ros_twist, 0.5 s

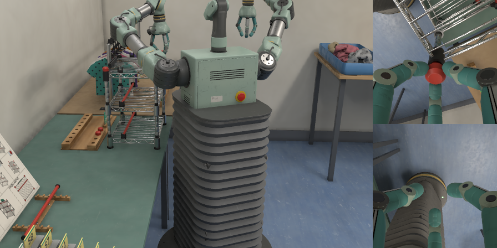R 520 -381 453, 0 0 -100, -82 -57 0, 36, tips 0 -26 147, 22 13 147, -23 13 147. L 517 84 393, -1 -9 -100, 38 92 -8, 22, tips 0 20 146, 16 -9 146, -16 -9 146. Base. Camera -1642 746 850, 88 -32 -35, -34 -94 0

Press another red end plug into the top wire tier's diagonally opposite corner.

right_twist: {linear: {x: 0.000, y: 0.001, z: 0.000}, angular: {x: 0.00, y: 0.00, z: 0.00}}
right_gripper: {position: 0.036}
right_thumb: {thumb_x: 0.000, thumb_y: 0.000, thumb_z: 0.000}
right_index: {index_x: 0.000, index_y: 0.000, index_z: 0.000}
right_middle: {middle_x: 0.000, middle_y: 0.000, middle_z: 0.000}
left_twist: {linear: {x: 0.000, y: 0.000, z: -0.015}, angular: {x: 0.00, y: 0.00, z: 0.00}}
left_gripper: {position: 0.005}
left_thumb: {thumb_x: 0.000, thumb_y: -0.033, thumb_z: -0.023}
left_index: {index_x: -0.036, index_y: 0.024, index_z: -0.036}
left_middle: {middle_x: 0.038, middle_y: 0.020, middle_z: -0.034}
cmd_vel: {linear: {x: 0.000, y: 0.000}, angular: {z: 0.000}}
